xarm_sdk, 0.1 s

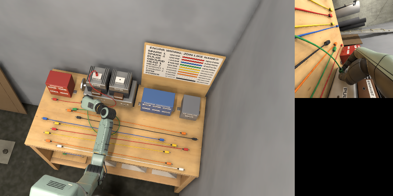R 711 247 55, 62 25 -74, -19 97 17, 2, tips 21 42 149, 21 73 150, 8 54 75, -14 52 67. Base. Camera 36 -247 1746, 43 8 -90, 30 -95 6
arm.set_servo_cartesian([711.4, 247.0, 55.4, 167.0, 40.6, -177.7])
arm.set_gripper_position(18)
arm.move_thumb(20.5, 41.9, 148.6)
arm.move_index(21.2, 73.0, 150.2)
arm.move_middle(8.1, 53.8, 75.2)
arm.move_ring(-13.6, 52.4, 67.0)
base.move(0.0, 0.0, 0.0)

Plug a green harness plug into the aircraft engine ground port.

arm.set_servo_cartesian([711.6, 247.1, 55.2, 167.0, 40.6, -177.7])
arm.set_gripper_position(68)
arm.move_thumb(19.5, 35.9, 148.6)
arm.move_index(20.2, 78.0, 150.2)
arm.move_middle(8.1, 52.8, 80.2)
arm.move_ring(-13.6, 50.3, 71.0)
